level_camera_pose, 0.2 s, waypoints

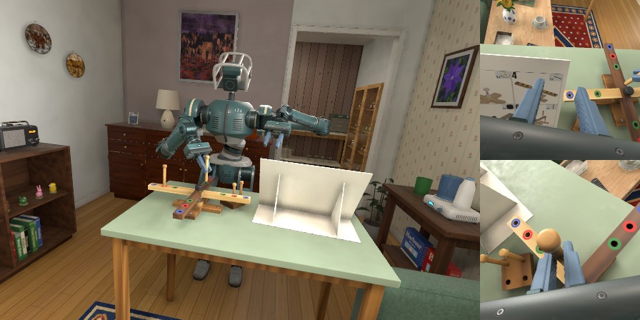R -114 294 972, 51 71 -49, -71 3 -71, 11. L 151 172 1014, -30 64 -71, -92 0 39, 42. Base. Camera 1264, 2 24 97, 100 -9 0
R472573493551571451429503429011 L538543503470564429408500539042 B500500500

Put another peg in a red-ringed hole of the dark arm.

R467573480548571449424504435000
